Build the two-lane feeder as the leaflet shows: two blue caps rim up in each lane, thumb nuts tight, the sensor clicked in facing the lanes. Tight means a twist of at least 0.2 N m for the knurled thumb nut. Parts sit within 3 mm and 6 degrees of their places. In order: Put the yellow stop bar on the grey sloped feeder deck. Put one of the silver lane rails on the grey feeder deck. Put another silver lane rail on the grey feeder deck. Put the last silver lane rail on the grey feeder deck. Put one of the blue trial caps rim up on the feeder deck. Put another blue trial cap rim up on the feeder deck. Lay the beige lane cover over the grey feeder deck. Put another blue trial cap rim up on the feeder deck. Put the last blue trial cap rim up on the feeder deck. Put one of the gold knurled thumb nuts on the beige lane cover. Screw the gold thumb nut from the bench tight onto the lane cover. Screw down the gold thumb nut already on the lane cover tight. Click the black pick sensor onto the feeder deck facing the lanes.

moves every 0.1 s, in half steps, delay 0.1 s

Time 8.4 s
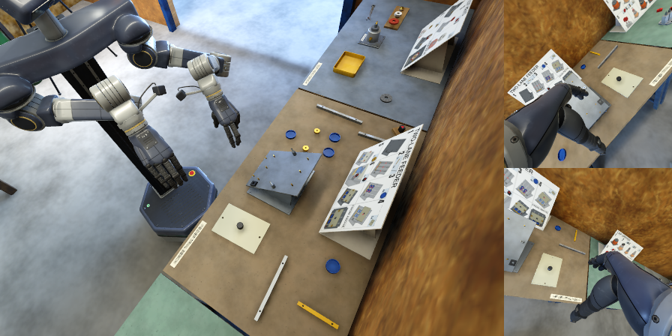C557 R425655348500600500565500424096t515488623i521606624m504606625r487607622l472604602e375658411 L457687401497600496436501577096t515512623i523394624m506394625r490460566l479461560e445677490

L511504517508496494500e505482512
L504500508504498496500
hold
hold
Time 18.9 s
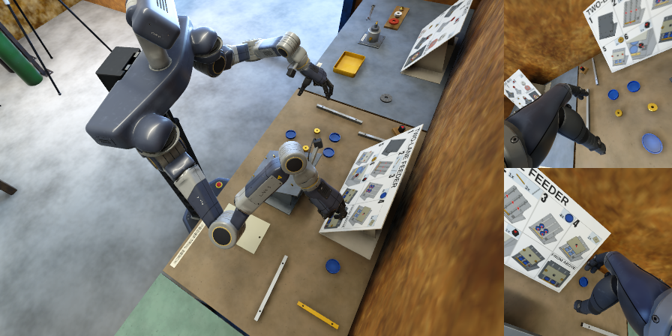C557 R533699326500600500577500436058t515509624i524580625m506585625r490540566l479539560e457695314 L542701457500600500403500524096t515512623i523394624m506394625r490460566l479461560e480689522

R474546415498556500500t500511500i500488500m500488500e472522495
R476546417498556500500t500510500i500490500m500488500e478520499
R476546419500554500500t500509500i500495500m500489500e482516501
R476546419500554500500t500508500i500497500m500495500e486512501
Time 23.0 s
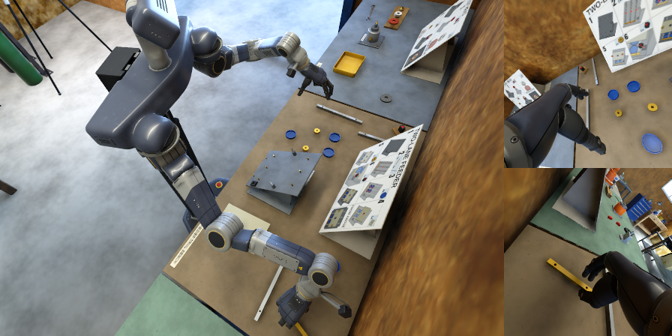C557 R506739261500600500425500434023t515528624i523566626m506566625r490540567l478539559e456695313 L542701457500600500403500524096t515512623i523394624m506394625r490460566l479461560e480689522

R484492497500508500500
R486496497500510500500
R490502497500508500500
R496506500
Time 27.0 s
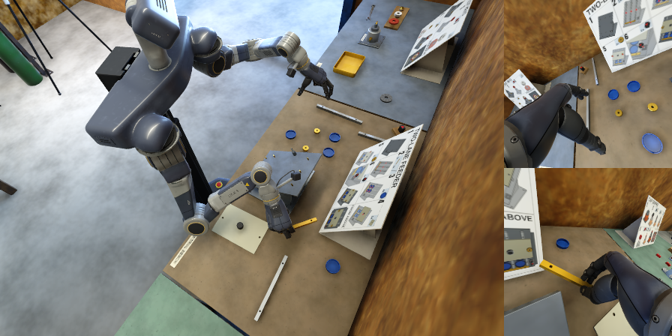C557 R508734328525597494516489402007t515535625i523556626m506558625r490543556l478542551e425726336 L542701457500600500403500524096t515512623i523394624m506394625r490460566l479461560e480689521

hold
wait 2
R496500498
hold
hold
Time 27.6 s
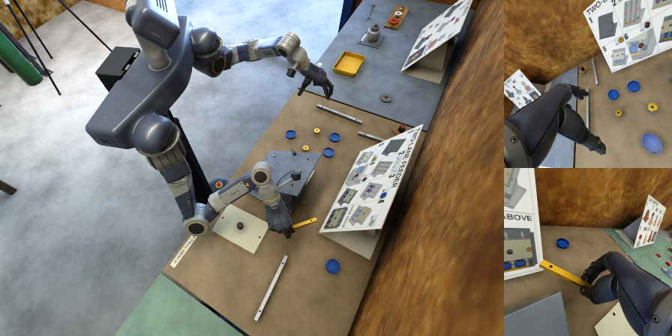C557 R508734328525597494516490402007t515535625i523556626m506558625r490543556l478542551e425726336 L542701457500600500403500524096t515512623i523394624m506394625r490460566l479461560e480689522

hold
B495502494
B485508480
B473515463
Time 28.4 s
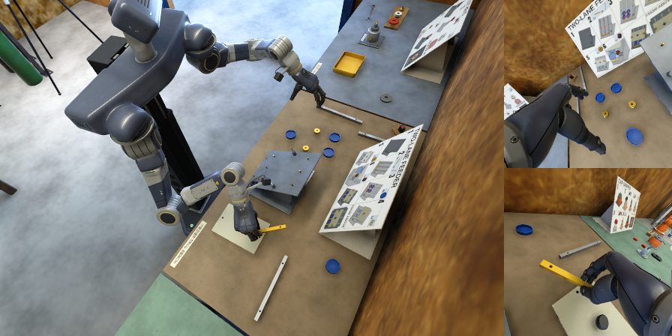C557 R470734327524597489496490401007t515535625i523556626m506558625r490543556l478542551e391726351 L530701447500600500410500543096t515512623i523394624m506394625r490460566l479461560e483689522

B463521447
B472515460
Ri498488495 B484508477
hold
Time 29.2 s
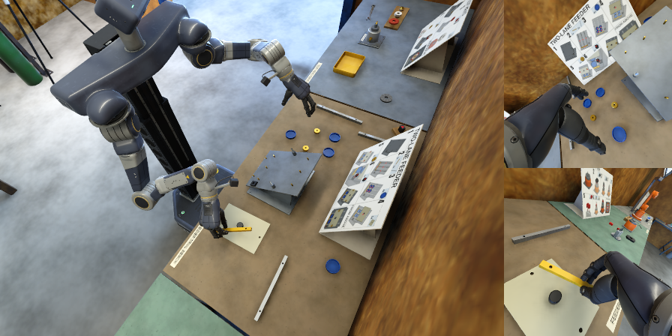C557 R449735329522597486484490402006t515535625i523556626m506558625r490543556l478542551e373726363 L523702440499600500416499554096t515512623i523394624m506394625r490460566l479461560e485689522

hold
hold
hold
hold
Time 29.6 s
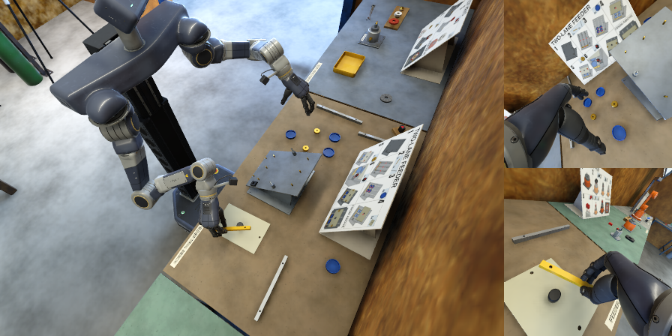C557 R448734330522597486484490402006t515535625i523556626m506558625r490543556l478542551e373726364 L522701441500600500416500554096t515512623i523394624m506394625r490460566l479461560e484689522

hold
R497476512498494500500 L496486502496510494500t500493501i500511501m500508500
R499452528496488498500 L496472500495522490500t500488501i500515501m500512500
R513440557490472495500 L498468496493532484500t500488501i501513500m500512500
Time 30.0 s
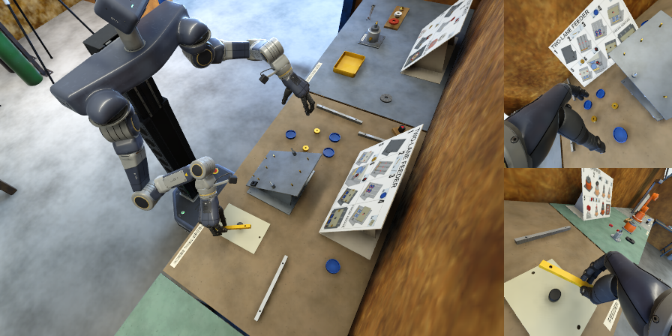C557 R449729332523596486488488401006t515535625i523556626m506558625r490543556l478542551e374725362 L522699441503600498420504560087t515506624i523405626m506401625r490460566l479461560e483689523

R530440582484458495500e517492483 L501470490491540478500t500488500i501511500m500512500
R541448598480452497500e527488477 L505484480491546476500t500488500i500512500m500512500
R549458605478452497500e537486478 L512498471493546474500t500487500i500512500m500512500
R550472609476452497500e541488486 L514514463495546472500t500488500i500512500m500512500
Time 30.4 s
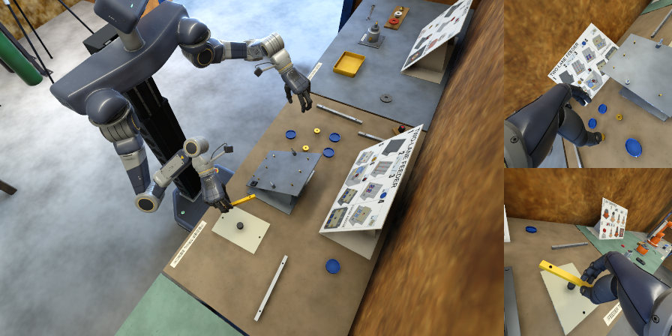C557 R458718352531593481521474406006t515535625i523556626m506558625r490543556l478542551e380723358 L525695436519598488446520582057t515490624i524420625m506416625r490460566l479461560e479693525

R548484613476450497500e539490490 L514526461496546470500t500489500i500511500m500512500
R542504616476450497500e530494496 L514532457498544470500t500490500i500505500m500511500
R534522616476452497500e524496499 L518532455500542468500t500493500i500504500m500505500
R526542608476456499500e514496497 L520528455501536472500t500497500m500503500
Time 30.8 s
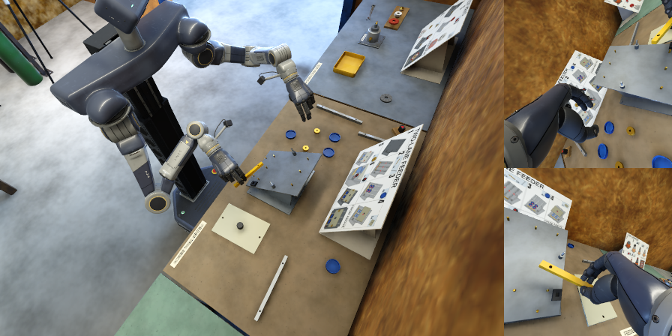C557 R468718377540589477552457426006t515535625i523556626m506558625r490543556l478542551e387721357 L529701426535591478482530594034t515478624i524429625m506429625r490460566l479461560e477699522

R521556593476460499500e510492493 L520522457503528478500m500502500
R518558567482468499500 L518518467503518484500t501491498i499506499m500506498r500500498l500500498
R520554541488478499500 L513516479501510490500t500499500i500499500m501500500r500500499l500501500
R517542517494490500500 L505508488i500499500l500500501
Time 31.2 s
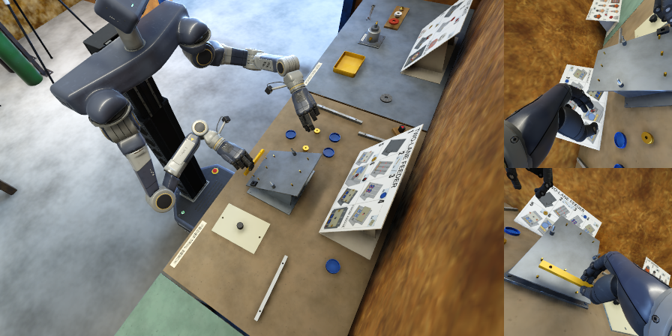C557 R474730393546585474567448448006t515535625i523556626m506558625r490543556l478542551e389720356 L534706419542587474500529596024t516472624i523434625m506433624r490460565l479461559e480699518

R512528501 L498500496500502498500m500497501r500500501l500500501
R506514496t504518494 Li500499500
R500504496
L498498500
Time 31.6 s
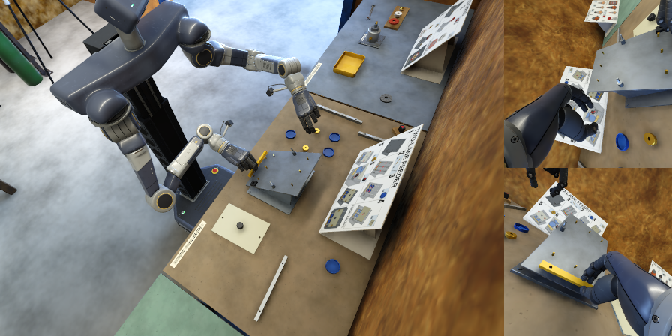C557 R476734393546585474568447449006t515535625i523556626m506558625r490543556l478542551e389720356 L534706418542587473501529596030t515476624i524431625m506430625r490460566l479461560e480699518

hold
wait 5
R498502500
R500504498502500500500
R502506496
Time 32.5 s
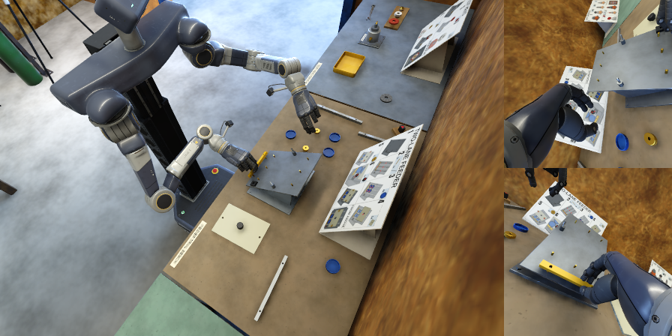C557 R476735392546585474568447449006t515535625i523556626m506558625r490543556l478542551e389720356 L534706418542587473501529596030t515476624i524431625m506430625r490460566l478461560e480699518

R502508496
R502508496
R500508498
R500504498
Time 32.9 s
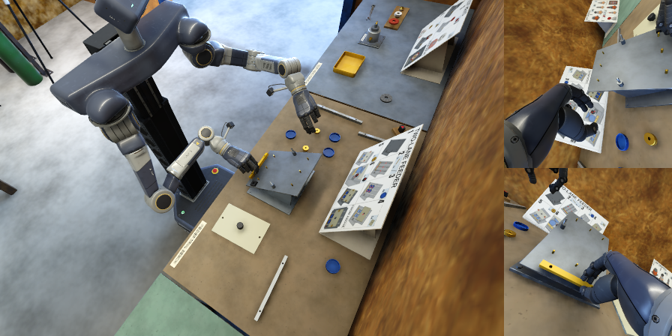C557 R477737392546585475568448448006t515535625i523556626m506558625r490543556l478542551e388720356 L534706418542587473501529596030t515476624i524431625m506430625r490460566l479461560e480699518

hold
hold
hold
R498500500
R498502500t503513496i499491497m500495498
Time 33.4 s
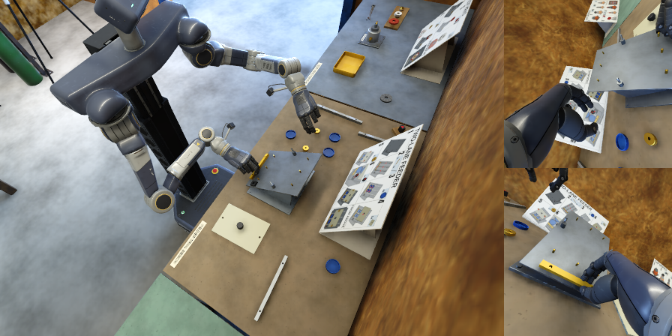C557 R477737391546585475568448448006t515535625i523556626m506558625r490543556l478542551e388720356 L534706418542587473501529596030t515476624i524431625m506430625r490460566l478461560e480699518

Rt501505499i500497499m500498500
Rt500499500i500501500m500501500
R496498500t500498500i499502500m500502500
R494494502t500497500i500503500m500503500
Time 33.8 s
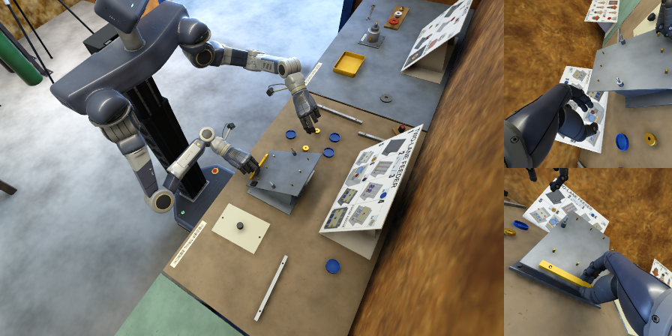C557 R477737392546585475568448448010t515532625i524557626m506559625r490543556l478542551e388720356 L534706418542587473501529596030t515476624i524431625m506430625r490460566l479461560e480699518

R488480505t500496500i500504500m500504500
R480466507t500498500i500505500r500498502l500499502
R478462497t500496500i500507500m500505500r500499504l501498503e503494490
R483464477500500502500r501497505l501498506
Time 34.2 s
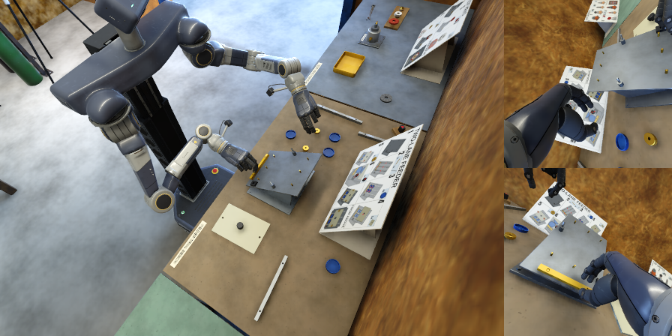C557 R474731392546585475568448448019t515529625i524563626m506563625r490541558l478541553e388720355 L534706418542587473501529596030t515476624i524431625m506430625r490460566l479461560e480699518

R491470443504498508500r500499506l500499504
R497476410505498514500r500500504
R504482390507496516500r500501503l500500502
R508488382509496519500r500500502e451452437
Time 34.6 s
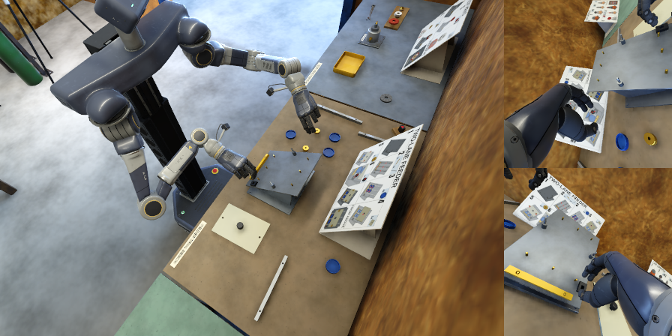C557 R473727375539590479573456448024t515527625i524566626m506566625r490541563l478540557e381714345 L534706418542587473501529596030t515476624i524431625m506430625r490460566l479461560e480699518

R510492380509496519500r500500502e457448442
R512496380507496516500l501500501e463448450
R514498381507498516500r500500501e470448456
R514500381507498516500e480446461
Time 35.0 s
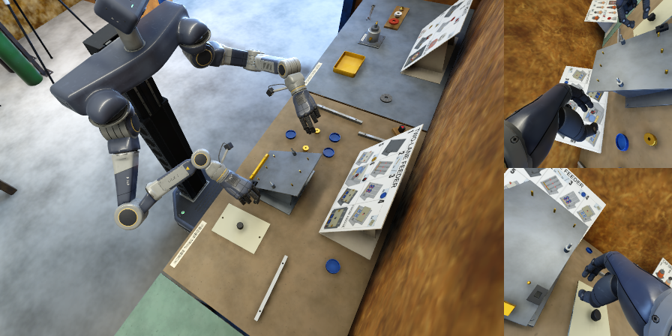C557 R476726349526595485580470448024t515527625i524566626m506566625r490541565l479539559e373702333 L534706418542587473501529596030t515476624i524431625m506430625r490460566l479461560e480699518

R518502383507496516500l500500501e490446463
R520504383509496515500e502446466
R522506385509496515500e512448471
R524510385507496514500e525454477
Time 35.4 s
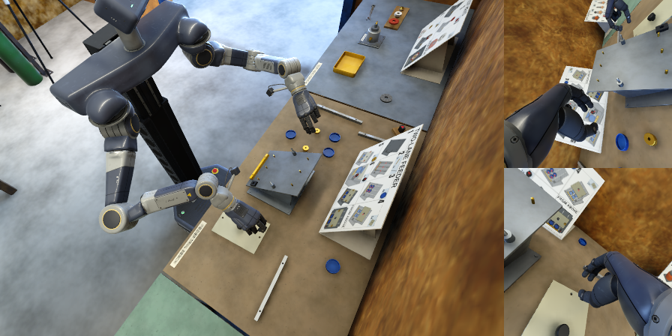C557 R480727323515599492584483449024t515527625i524566626m506566625r490541566l479539560e372690326 L534706418542587473501529596030t515476624i524431625m506430625r490460566l478461560e480699518

R528512387507498512500e539458482
R530516387505498512500e551460487
R532520392505498512500
R529524399505498510500
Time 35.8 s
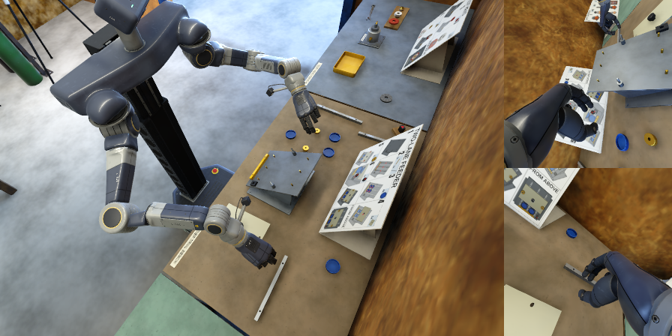C557 R485730301506600497586493450024t515527625i524566626m506566625r490541566l479539560e379683323 L534706418542587473501529596030t515476624i524431625m506430625r490460566l478461560e480699518

R524528419504498508500
R517530439502498506500
R510530464
R503528486
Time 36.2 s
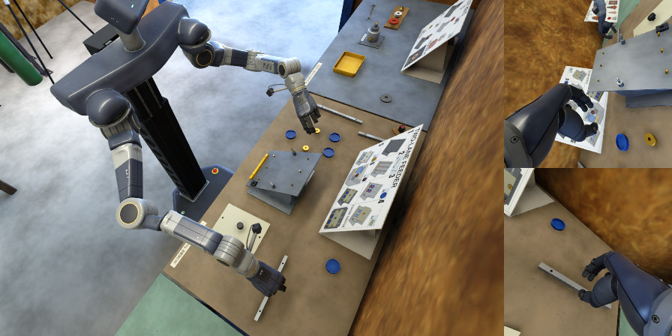C557 R491737283500600500587500451024t515527625i524566626m506566625r490541566l479539560e395680325 L534706418542587473501529596030t515476624i524431625m506430625r490460566l479461560e480699518

R498518500
hold
hold
R498500502
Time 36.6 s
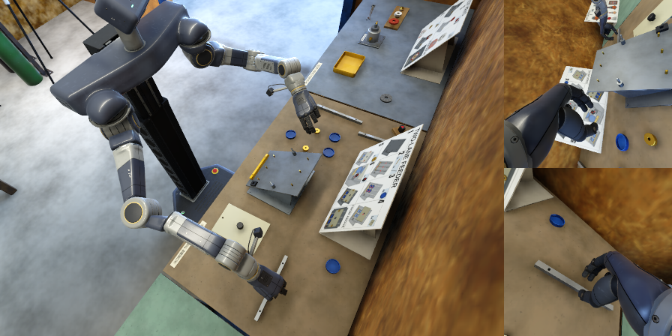C557 R491739283500600500587500451024t515527625i524566626m506566625r490541566l479539560e395681326 L534706418542587473501529596030t515476624i524431625m506430625r490460566l479461560e480699518

R498504502
R498520502
R498536502t500506500i500494500m500496500
R498538502t500507500i500493500m500495500
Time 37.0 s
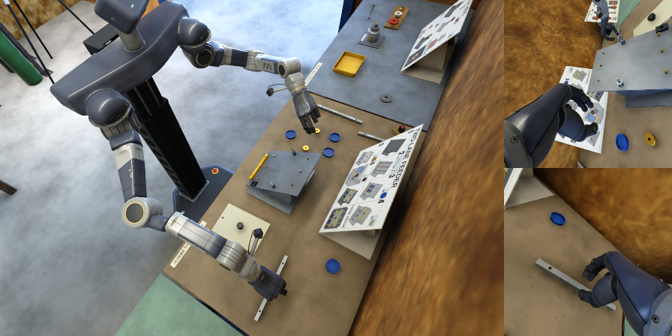C557 R491743283500600500587500451022t515528625i524565626m506565625r490541566l479539560e396684327 L534706418542587473501529596030t515476624i524431625m506430625r490460566l479461560e480699518

R498530502t500507499i500493499m500495500
R498514502t500507499i500493499m500495500
R498502502500500500500t500501500i500494500m500495500
Ri499500500m500495500
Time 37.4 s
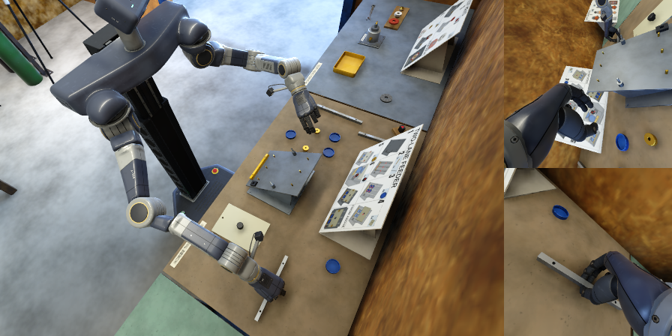C557 R491747283500600500587500451009t515534625i524558626m506559626r490541566l479539560e397685328 L534706418542587473501529596030t515476624i524431625m506430625r490460566l479461560e480699518

Rt500502499i499498499m500499499
Rt501510497i499496498m500498498l500500499
Rt502516495i499492498m500495497r500500497l500500497
Rt502519494i499490497m499492497l501500497
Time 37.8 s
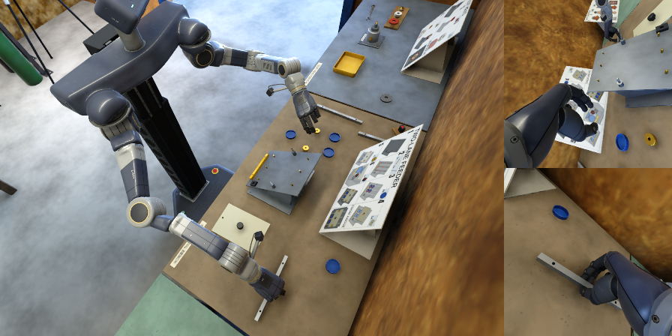C557 R491748283500600500587500451007t515535624i524557626m507558625r490540565l478540559e397685328 L534706418542587473501529596030t515476624i524431625m506430625r490460566l478461560e480699518

Rr500500497
Rr500500497l501501498
Rl500500498
Rr500500497l500500498
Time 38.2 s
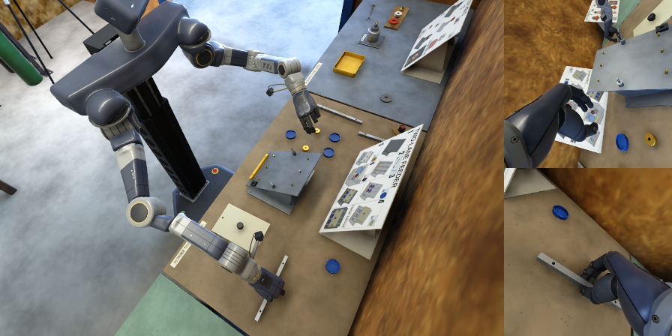C557 R491748283500600500587500451007t515535624i525557626m506557625r490540561l479540555e397685328 L534706418542587473501529596030t515476624i524431625m506430625r490460566l479461560e480699518

R498498504r500500497l500500498
hold
Rr500501497l500501498
hold
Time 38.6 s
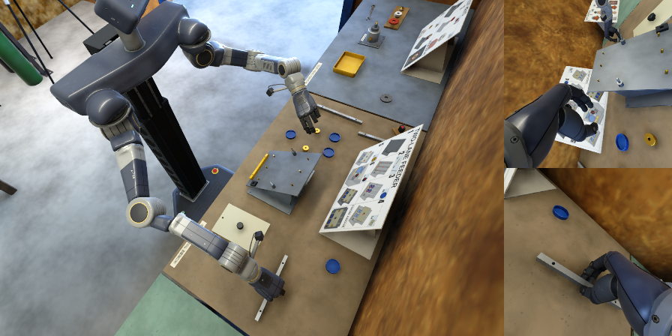C557 R491747283500600500587500451007t515535624i525557626m506557625r490541558l479540553e397685328 L534706418542587473501529596030t515476624i524431625m506430625r490460566l478461560e480699518

hold
R498484502i497490496r499501499l500501499
R498468506500498500500e494482492
R491450516498490498500
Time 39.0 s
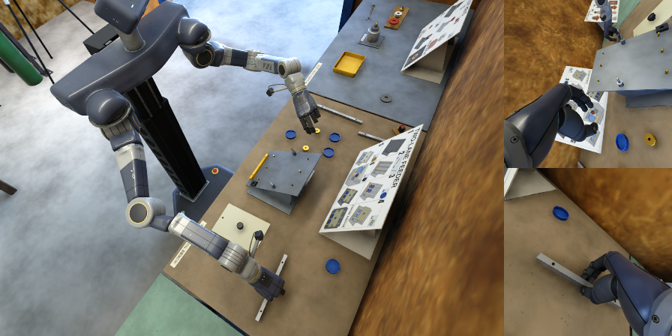C557 R491745283500600500587500451007t515535624i524557626m506557625r490542556l478542552e396684327 L534706418542587473501529596030t515476624i524431625m506430625r490460566l478461560e480699518

R486442529496484496500r500501499l500500499
R484448537496482494500
R486460537496482494500
R490476530498486496500
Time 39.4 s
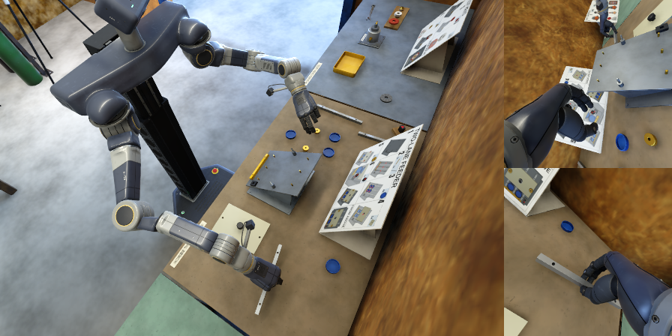C557 R488734290504600497593495463006t514535624i524557626m506557625r490543556l478542551e387683324 L534706418542587473501529596030t515476624i524431625m506430625r490460566l478461560e480699518

R497486520
R499492510500496500500
hold
R498498502500500500500
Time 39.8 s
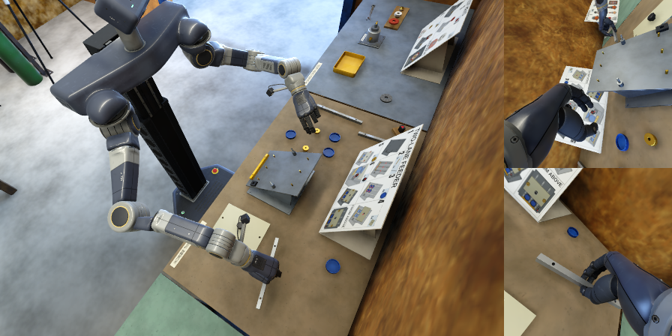C557 R488732293505600497594494467006t514535624i524557626m506557625r490543556l478542551e385683324 L534706418542587473501529596030t515476624i524431625m506430625r490460566l478461560e480699518

hold
hold
R495476510500496498500
R493452522498490498500e486482491
R488434545492478494500e471480488
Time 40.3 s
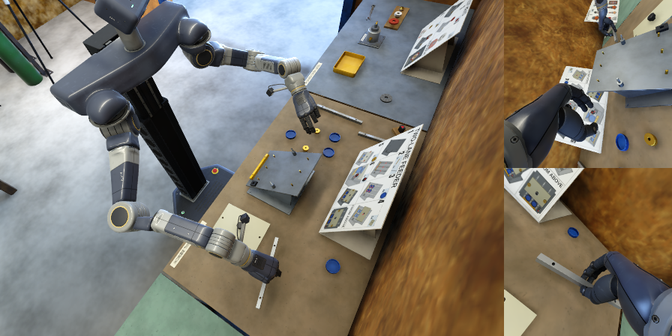C557 R488729294506600497595494468006t514535624i524557626m506557625r490543556l478542551e384681323 L534706418542587473501529596030t515476624i524431625m506430625r490460566l479461560e480699518

R482428571490464491500e460488492
R479430589487456489500e458496496
R479436599485452489500e462498498
R478442605484452491500e470498498
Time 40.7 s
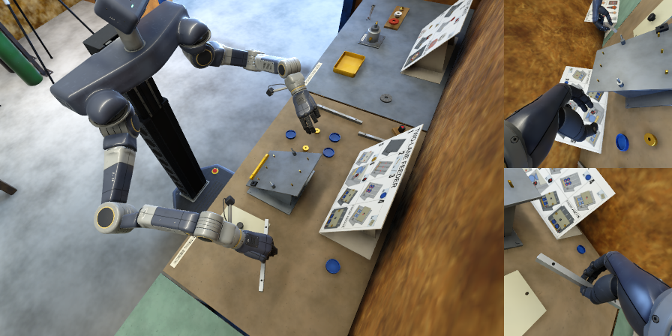C557 R485715309514599490599485496006t514535624i524557626m506557625r490543556l478542551e374680322 L534706418542587473501529596030t515476624i524431625m506430625r490460566l478461560e480699518

R480446607484452491500e480496499
R482454611482452491500e488492497
R486460613480454493500
R490472616480454495500
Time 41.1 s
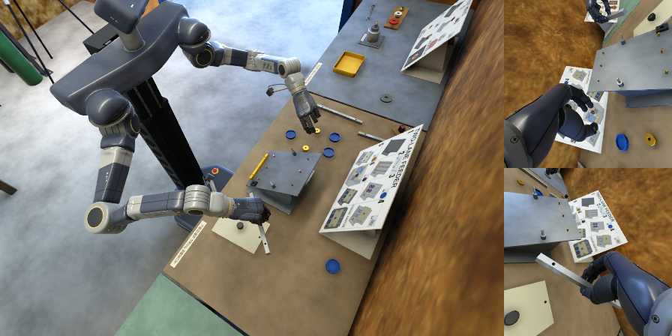C557 R481704333525595484593481533006t514535624i523557626m506557625r490543556l478542551e371678321 L534706418542587473501529596030t515476624i524431625m506430625r490460566l478461560e480699518

R498482618478454495500
R508502615476454495500e544496500
R518522611476456495500e554494501
R525538599476458495500e562502507
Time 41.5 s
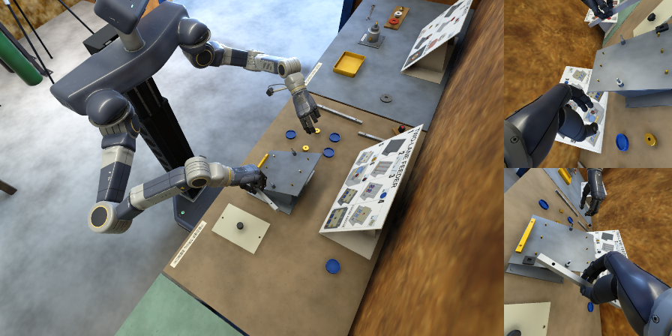C557 R483702357535591478575487565006t514535624i523557626m506557625r490543556l478542551e379677321 L534706418542587473501529596030t515476624i524431625m506430625r490460566l479461560e480699518

R530548584476462497500e565506511
R529554556482474497500e553514515
R526552529490484497500e535516514
R520540509t501517494i499491497m500492496
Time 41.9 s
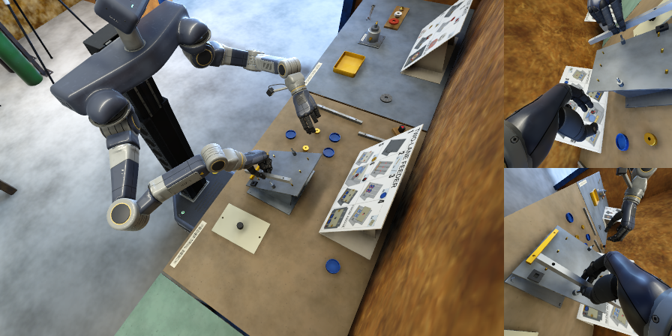C557 R490713373543586473557497582006t514535624i524557626m506557625r490543556l478542551e390679324 L535706418542587473501529596030t515476624i524431625m506430625r490460566l478461560e480699518

R510526499
R502512496500500500500
hold
R498498500
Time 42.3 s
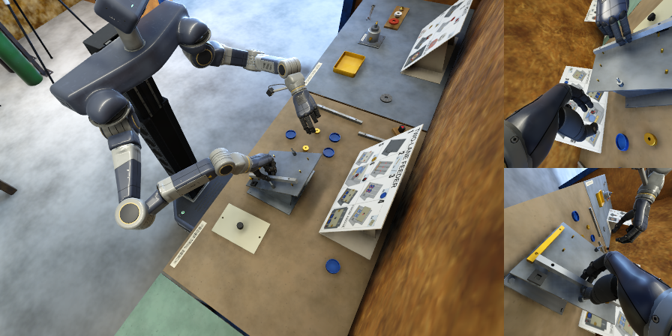C557 R493719373543586473555498583006t514535624i525556626m506558625r490543556l478542551e392681324 L534706418542587473501529596030t515476624i524431625m506430625r490460566l479461560e480699518

hold
hold
hold
R498498498
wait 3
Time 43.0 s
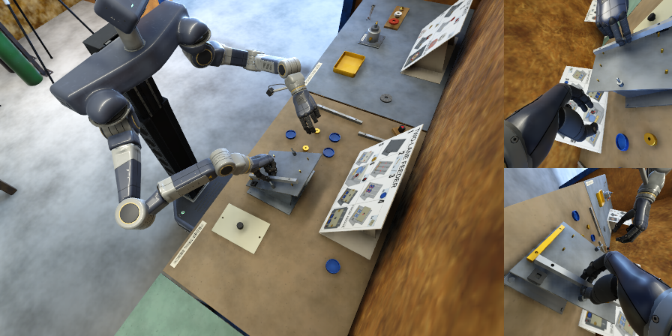C557 R493719372543586473555498583006t514535624i525556626m506558625r490543556l478542551e391681324 L534706418542587473501529596030t515476624i524431625m506430625r490460566l478461560e480699518

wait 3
R498498502502502498500
R498498502504504496500t502518494
R498500500504504496500
R498502498
R500506498500502498500
